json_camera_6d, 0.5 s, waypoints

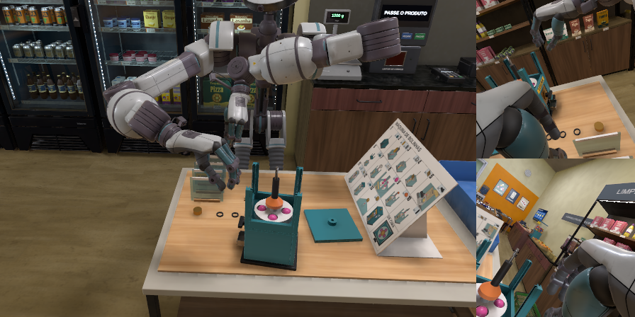R -30 58 868, 47 87 17, 72 -26 -65, 20, tips 22 38 153, 34 78 154, 9 79 154. L -34 -55 1190, -24 88 42, -22 -47 86, 6, tips 21 -39 153, 24 -77 155, 8 -54 93. Base. Camera 764, 1 -87 -50
{"right": {"position": [-0.030, 0.058, 0.868], "rotation": [0.518, -0.422, 0.744, 0.717, -0.259, -0.647], "gripper": 0.020, "thumb": [0.022, 0.038, 0.153], "index": [0.034, 0.078, 0.154], "middle": [0.009, 0.079, 0.154]}, "left": {"position": [-0.034, -0.055, 1.190], "rotation": [-0.947, -0.112, -0.300, -0.216, -0.467, 0.857], "gripper": 0.006, "thumb": [0.021, -0.039, 0.153], "index": [0.024, -0.077, 0.155], "middle": [0.008, -0.054, 0.093]}, "base": [0.000, 0.000, 0.000]}

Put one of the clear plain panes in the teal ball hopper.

{"right": {"position": [-0.030, 0.058, 0.868], "rotation": [0.518, -0.422, 0.744, 0.717, -0.259, -0.646], "gripper": 0.020, "thumb": [0.022, 0.038, 0.153], "index": [0.034, 0.078, 0.154], "middle": [0.009, 0.079, 0.154]}, "left": {"position": [-0.100, -0.053, 1.293], "rotation": [-0.952, -0.146, -0.270, -0.170, -0.480, 0.860], "gripper": 0.006, "thumb": [0.022, -0.039, 0.154], "index": [0.024, -0.077, 0.155], "middle": [0.008, -0.054, 0.093]}, "base": [0.000, 0.000, 0.000]}
